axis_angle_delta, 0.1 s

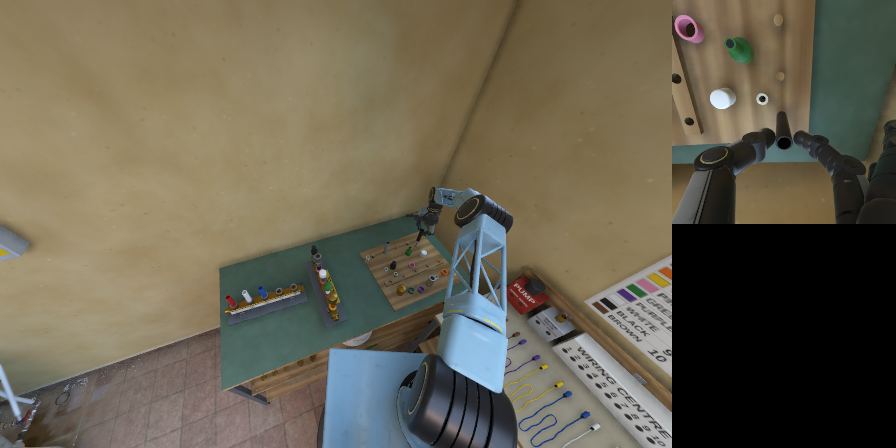R 924 -256 108, 5 2 -100, 93 38 5, 24, tips 0 -24 176, 30 124 157, 0 23 178, -30 124 157. Base. Head 3 47. Camera 20 207 1104, 68 4 -73, 5 -100 0

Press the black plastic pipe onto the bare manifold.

gripper: 1.6; thumb: 0.0 0.5 0.0; index: 0.0 0.0 0.1; middle: 0.0 -0.4 0.0; ring: 0.0 -0.1 0.0
base: 0.0 0.0 0.0
